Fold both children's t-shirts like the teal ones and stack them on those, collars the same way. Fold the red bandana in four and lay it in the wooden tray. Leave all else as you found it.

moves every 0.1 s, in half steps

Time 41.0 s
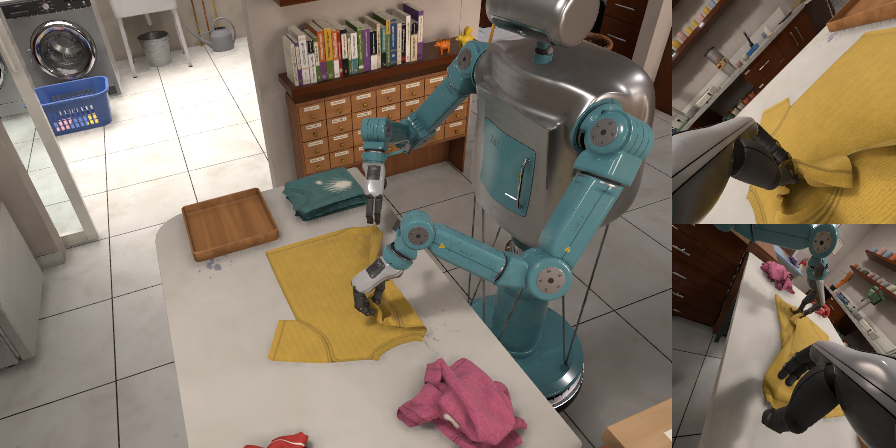C538 R515713535500600500475500403047t515516624i521577626m504578625e551695615 L506717453500600500593500536000t514463626i521449626m503452624e596694450

R501498502500532500500
R501498502500532500500
R501498502501534502500
R501500502501534502500
R501500502500536500500
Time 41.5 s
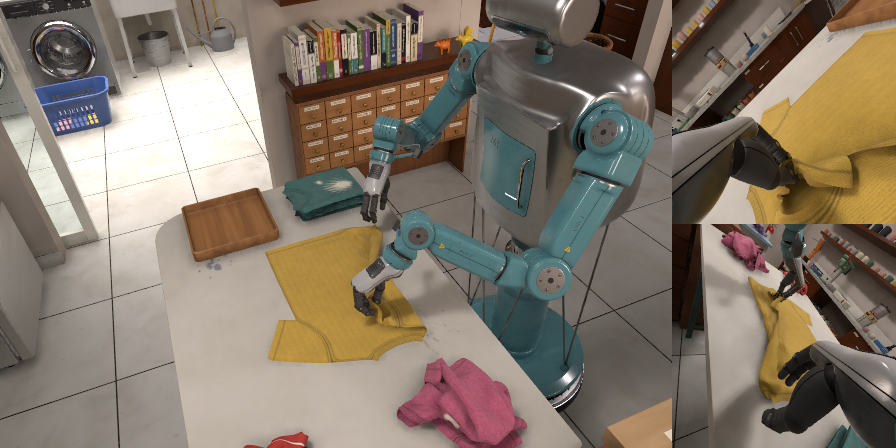C538 R515713536500600500447500415047t515516624i521577626m504578625e555698613 L506717453500600500593500536000t514463626i521449626m503452624e596694450

R501500502500536500500
R501500502500536500500
R501500502500534500500
R501500502500530500500
R502500503501526502500
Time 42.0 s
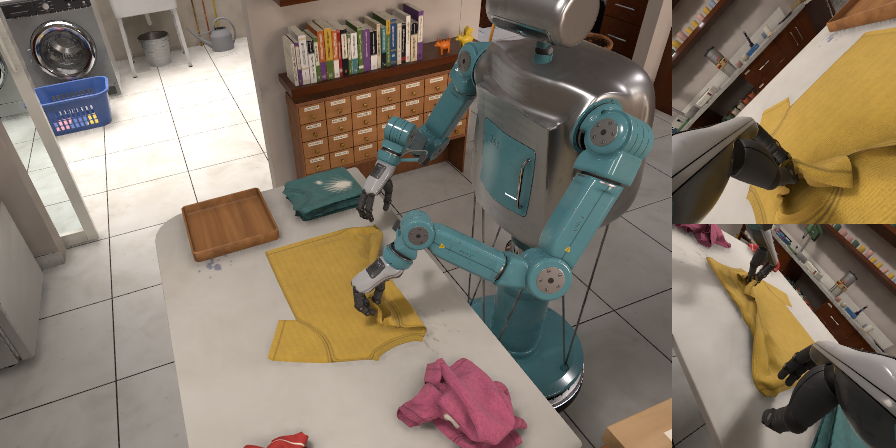C538 R515713536500600500424500436047t515516624i521577626m504578625e560702608 L506717453500600500593500536000t514463626i521449626m503452624e596694450

R501500502501522502500
R501500502500520500500
R501500502500516500500
R500500500500512500500
hold
